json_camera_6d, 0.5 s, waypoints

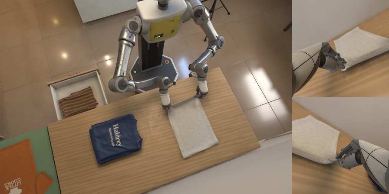R 163 75 1656, 6 47 88, 12 87 -47, 0, tips 20 55 131, 28 61 137, 6 48 131, -11 51 132. L 408 -8 1684, -12 52 85, -34 -82 46, 0, tips 18 -47 135, 30 -55 136, 6 -55 136, -11 -51 132. Base. Camera 2459, 0 -33 -94
{"right": {"position": [0.163, 0.075, 1.656], "rotation": [0.991, -0.137, 0.009, 0.125, 0.872, -0.473], "gripper": 0.000, "thumb": [0.020, 0.055, 0.131], "index": [0.028, 0.061, 0.137], "middle": [0.006, 0.048, 0.131], "ring": [-0.011, 0.051, 0.132]}, "left": {"position": [0.408, -0.008, 1.684], "rotation": [-0.934, 0.232, -0.271, -0.337, -0.822, 0.458], "gripper": 0.000, "thumb": [0.018, -0.047, 0.135], "index": [0.030, -0.055, 0.136], "middle": [0.006, -0.055, 0.136], "ring": [-0.011, -0.051, 0.132]}, "base": [0.000, 0.000, 0.000]}

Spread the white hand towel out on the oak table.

{"right": {"position": [0.168, 0.091, 1.652], "rotation": [0.990, -0.118, 0.071, 0.130, 0.969, -0.208], "gripper": 0.000, "thumb": [0.021, 0.070, 0.123], "index": [0.022, 0.043, 0.129], "middle": [0.006, 0.049, 0.131], "ring": [-0.011, 0.052, 0.132]}, "left": {"position": [0.414, 0.007, 1.679], "rotation": [-0.920, 0.274, -0.278, -0.333, -0.924, 0.190], "gripper": 0.000, "thumb": [0.022, -0.075, 0.122], "index": [0.022, -0.039, 0.130], "middle": [0.006, -0.047, 0.131], "ring": [-0.011, -0.052, 0.131]}, "base": [0.000, 0.000, 0.000]}
